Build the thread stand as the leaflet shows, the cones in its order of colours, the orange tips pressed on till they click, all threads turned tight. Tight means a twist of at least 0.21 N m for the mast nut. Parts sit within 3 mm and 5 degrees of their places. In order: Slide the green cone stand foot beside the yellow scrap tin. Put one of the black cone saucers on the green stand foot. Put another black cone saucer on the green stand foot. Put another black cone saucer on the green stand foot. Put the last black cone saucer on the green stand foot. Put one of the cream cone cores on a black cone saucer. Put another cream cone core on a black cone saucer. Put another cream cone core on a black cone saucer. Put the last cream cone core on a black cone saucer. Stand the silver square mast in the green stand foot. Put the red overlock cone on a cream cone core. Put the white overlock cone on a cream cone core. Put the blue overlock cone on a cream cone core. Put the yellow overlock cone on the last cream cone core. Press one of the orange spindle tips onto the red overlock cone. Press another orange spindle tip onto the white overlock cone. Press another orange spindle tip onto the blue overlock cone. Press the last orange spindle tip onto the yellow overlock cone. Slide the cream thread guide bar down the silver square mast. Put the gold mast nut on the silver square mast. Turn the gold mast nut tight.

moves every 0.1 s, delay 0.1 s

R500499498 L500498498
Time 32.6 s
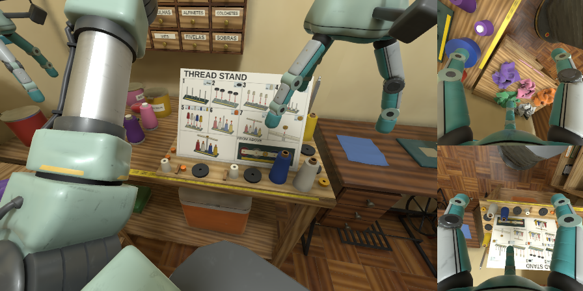C540 R537532312500600500417500556142t500418647i571541647m429541647e582492261 L399536342500600500583500444142t500582647i571459647m429459647e466497334

R500498498 L500497498
R500494498e499496502 L500493498e501497501
R500488498e499490502 L501488499e501491502
R501481498e500483502 L501481499e501484502
R501475498e499477501 L501475498e501479502
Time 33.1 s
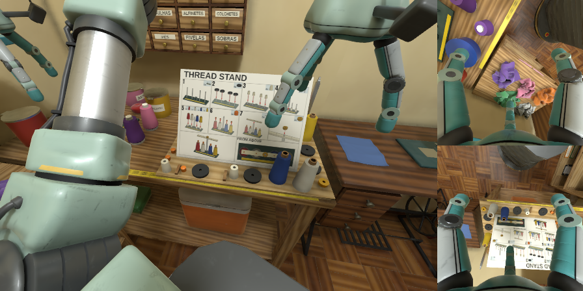C540 R537532312500600499417500556142t500418647i571541647m429541647e581492260 L399536342500600500583500444142t500582647i571459647m429459647e466497334

R501470498e498473501 L500470498e500474500
R500466498e496470500 L500466498e500471499
R500467498e496470501 L500466498e500470499
R500469498e498472501 L500468498e500472500
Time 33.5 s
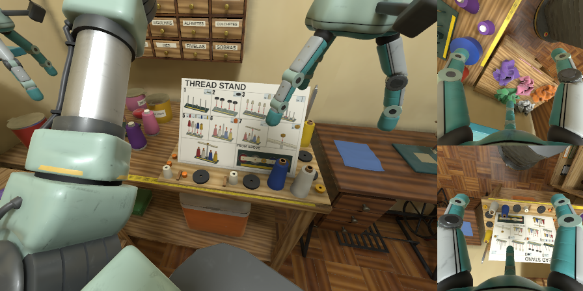C540 R537531312500600500417500556142t500418647i571541647m429541647e581492260 L399535342500600500583500444142t500582647i571459647m429459647e466496334

R500471498e499473502 L500470498e500474501
R500471499e499473502 L500470499e500474501
R500470499e499473502 L500470499e500474501
R500471498e499473502 L500471498e501474502
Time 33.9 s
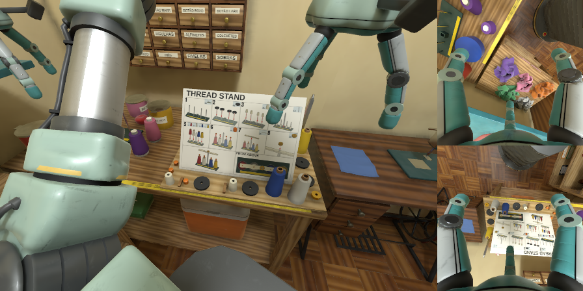C540 R537530312500600500417500556142t500418647i571541647m429541647e581491260 L399534342500600500583500444142t500582647i571459647m429459647e466496333

R500471498e499473502 L500471498e501474502
R501471498e499472501 L501471498e501474502
R501472498e500473502 L501471498e501474502
R501471498e500473502 L501471498e501474502
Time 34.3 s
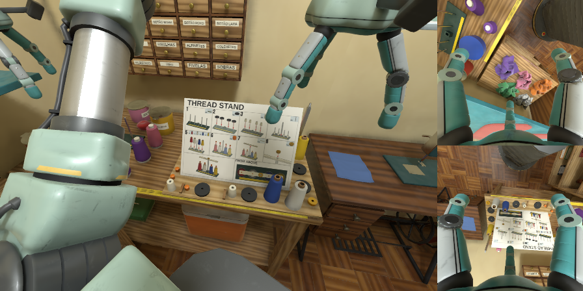C540 R537530312500600500417500556142t500418647i571541647m429541647e580491260 L399534342500600500583500444142t500582647i571459647m429459647e466496333

R500471498e500473502 L500471498e501474502
R500470498e499472502 L500469498e500473501
R500471498e499472502 L500470498e500473502
R500470498e499472502 L500469498e501472501
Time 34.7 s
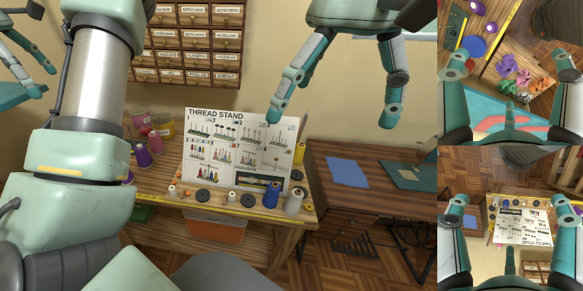C540 R537530312500600500417500556142t500418647i571541647m429541647e581491260 L399535342500600500583500444142t500582647i571459647m429459647e466496333

R500470498e499472502 L500469498e501473501
R500471498e499473502 L501471498e501474502
R501472498e500474502 L501472498e501475502
R501475498e501475503 L501475498e501477504
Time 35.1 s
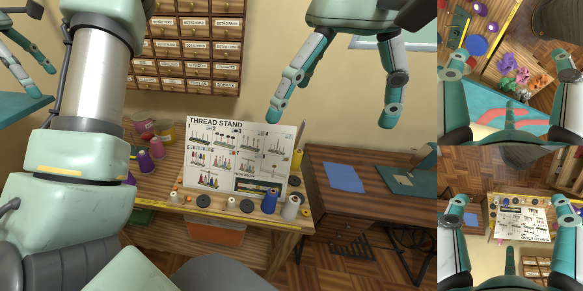C540 R537530312500600500417500556142t500418647i571541647m429541647e581491260 L399534342500600500583500444142t500582647i571459647m429459647e466496333

R501479498e503479504 L500479498e502480505
R500486498e502485503 L500485498e501487504
Re501493503
hold
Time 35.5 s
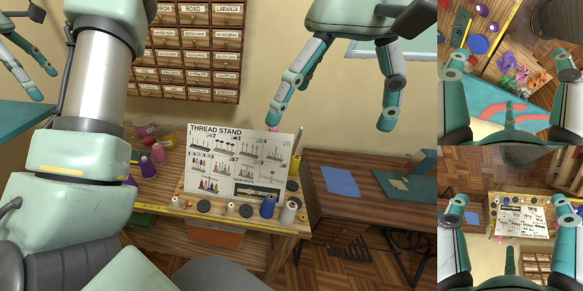C540 R537532312500600500417500556142t500418647i571541647m429541647e581492260 L399536341500600500583500444142t500582647i571459647m429459647e466497334

hold
hold
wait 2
L501498498
L500499497499501500500
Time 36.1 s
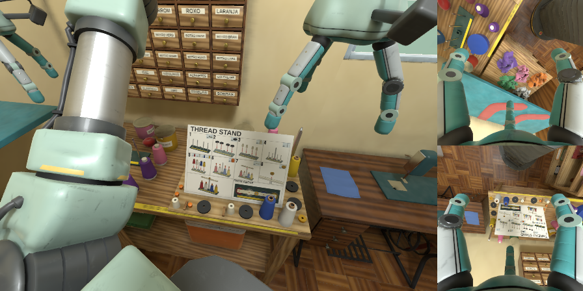C540 R537532312500600500417500556142t500418647i571541647m429541647e582492260 L399537341500600500583500444142t500582647i571459647m429459647e466497334

L500501497498502501500
L500503496497504501500
L500504496496505501500e502511508
L499505495495506501500e501513509
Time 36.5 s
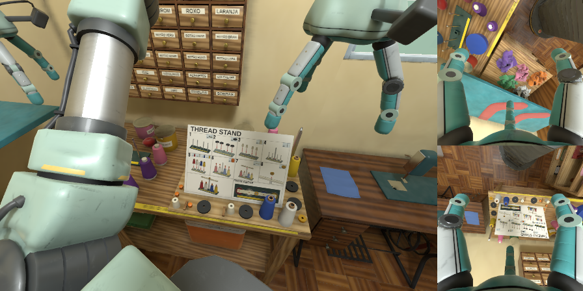C540 R537532312500600500417500556142t500418647i571541647m429541647e582492261 L399538341499600497581499441142t500582647i571459647m429459647e466498335

L499505494494506502500e501515511
L498506493492507502500e502516511
L499507492491508502500e502518512
L498509491490509502500e502520513
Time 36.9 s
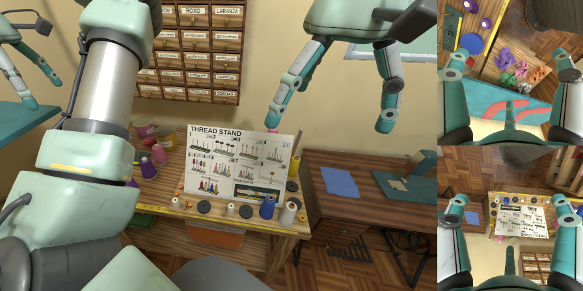C540 R537532312500600500417500556142t500418647i571541647m429541647e582492260 L399540339497599490577496436142t500582647i571459647m429459647e467501337

L498510490489510501500e502522514
L498510489488511501500e501524515
L498510488487512500500e501526515
L498510487486513500500e501530516
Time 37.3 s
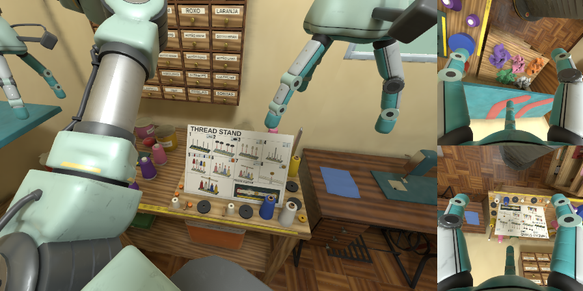C540 R537532312500600500417500556142t500418647i571541647m429541647e581492260 L398543336494597478569488428142t500582647i571459647m429459647e467508342

L497510485485513499500e500531515
L497509484484513499500e500533515
L497508483482514498500e499535515
L497508482481514497500e498538515
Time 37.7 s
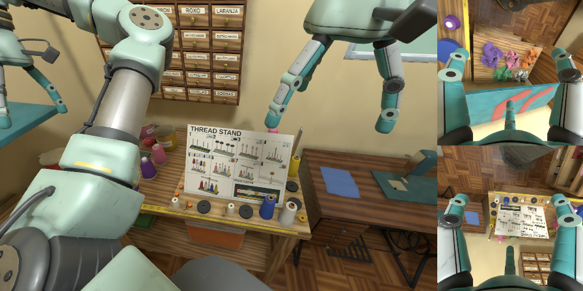C540 R537532312500600500417500556142t500418647i571541647m429541647e581492260 L397547332490592463557475422142t500582647i571459647m429459647e467517346

L497507481480514496500e497539514
L497506480480514495500e496541513
L498504480479514493500e494544512
L499503479478513492500e495544510
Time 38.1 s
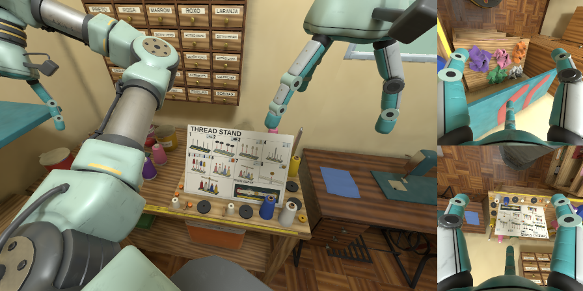C540 R537532312500600500417500556142t500418647i571541647m429541647e582492260 L396549326487583445543455422142t500582647i571459647m429459647e466530351

L499502478476512491500e492548509
L500500478476512489500e490549507
L500497477475511488500e488549505
L502495478475509486500e489550502
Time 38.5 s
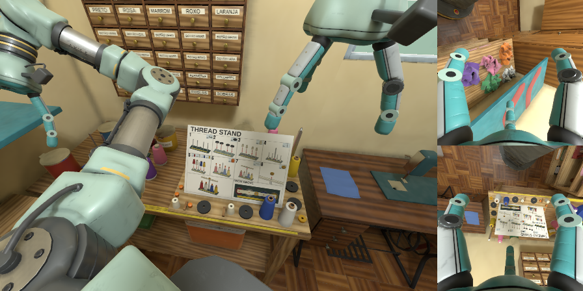C540 R537533312500600500417500556142t500418647i571541647m429541647e582493260 L395550319486567427526432432142t500582647i571459647m429459647e463545354

L503493478475507485500e486549500
L505491479475506483500e482549498
L506490480475504482500e481551495
L508488481475502481500e480552492
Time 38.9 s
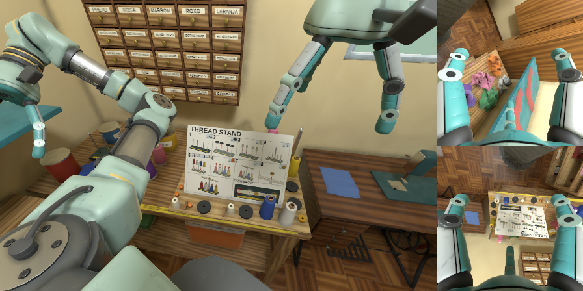C540 R537532312500600500417500556142t500418647i571541647m429541647e582492260 L396547312488546412507412453142t500582647i571459647m429459647e458561354

L510486483475500481500e478549490
L512485484476497480500e476548487
R501499497 L515484487477495479500e474548484
L517483489478492478500e471544482
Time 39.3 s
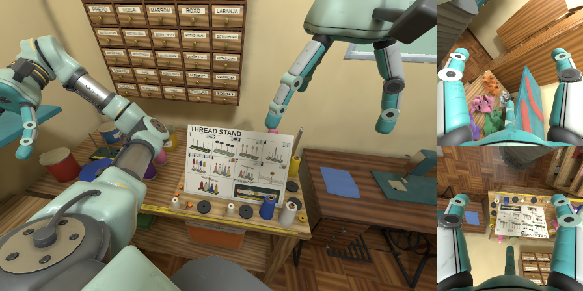C540 R537532312500600500417500556142t500418647i571541647m429541647e582492260 L400543307496522402487403479142t500582647i571459647m429459647e451577352

L519483491480490478500e470542479
L521484493481487478500e468540477
L524485496483485479500e466537474
R500499498 L526487499486482479500e464533472
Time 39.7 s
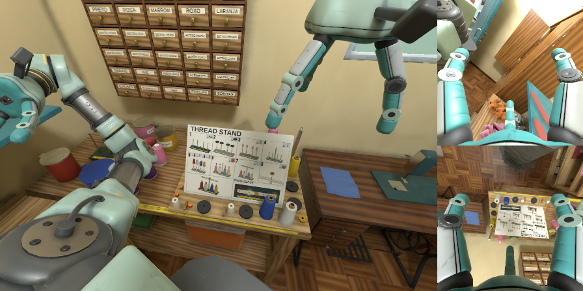C540 R537532312500600500417500556142t500418647i571541647m429541647e582492260 L407537304510498400464407498142t500582647i571459647m429459647e441591345

L529488501489479480500e462528471
L531490503493475481500e461522471
L533493506497471483500e460515472
L535496509502466486500e460508474
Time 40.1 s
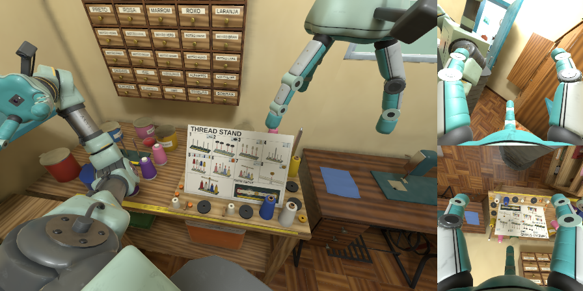C540 R537532312500600500417500556142t500418647i571541647m429541647e582492260 L418533306534480408442418496142t500582647i571459647m429459647e425603333

L535499513508461489500e460500477
L532501518513458493500e461493481
L526502523517458497500e463487484
L519502526519460501500e466482487
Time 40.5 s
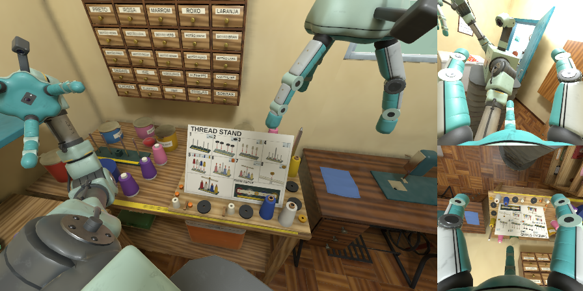C540 R537532312500600500417500556142t500418647i571541647m429541647e582492260 L429533311565483426442426467142t500582647i571459647m429459647e415603327

L513502529520462504500e468479489
L508500531520463507500e471477491
L504499533520465510500e471474492
L502497534519467514500e472471492
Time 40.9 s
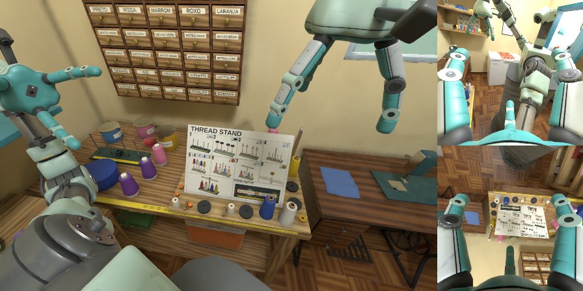C540 R537532312500600500417500556142t500418647i571541647m429541647e582492260 L434535323591499458467435431142t500582647i571459647m429459647e405597324

L504496536518469520500e471465492
L509495538517472527500e471456494
L518498540516474537500e471444495
L527505539513478547500e473434496
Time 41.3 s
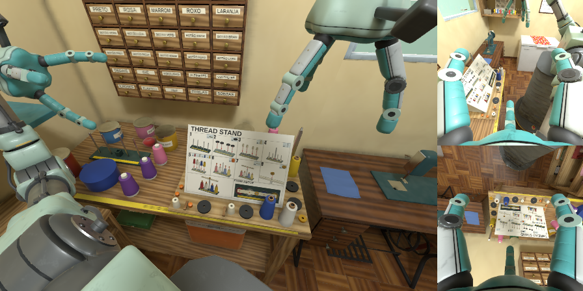C540 R537532312500600500417500556142t500418647i571541647m429541647e582492260 L436535336596526492507449415142t500582647i571459647m429459647e396586322

L530513535510481552500e477430495
L527522530506485553500e483431495
Re499501503 L519527524505487551500e489435495
L509531520504489549500
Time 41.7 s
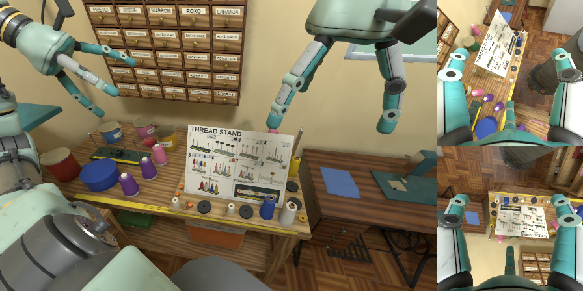C540 R538532312500600500417500556142t500418647i571541647m429541647e582493260 L444541349566574514547474416142t500582647i571459647m429459647e388565320

L499532516504490547500
L489530512504490545500e498445490
L481527509503491543500e500446488
L473523507503490539500e500452486
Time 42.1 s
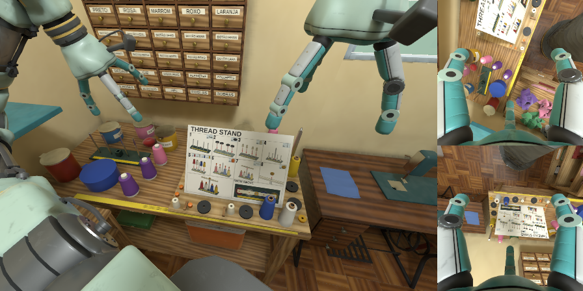C540 R537532312500600500417500556142t500418647i571541647m429541647e582493261 L442553355517596523562508422142t500582647i571459647m429459647e386545318

L469520505502490533500e500459485
L467518504502489527500e500468486
L467517503502487520500e498477486
L468518503502486514500e496484486
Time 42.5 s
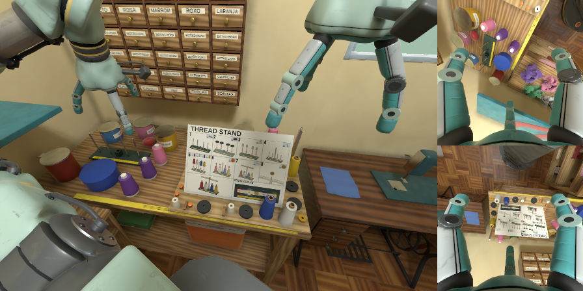C540 R537532312500600500417500556142t500418647i571541647m429541647e582492261 L429560358475594524564534431142t500582647i571459647m429459647e386529312

L469518503502484508500e494491486
L472520502502483503500e493497487
L475521502502483499500e492503488
L477523501502482497500e492505489
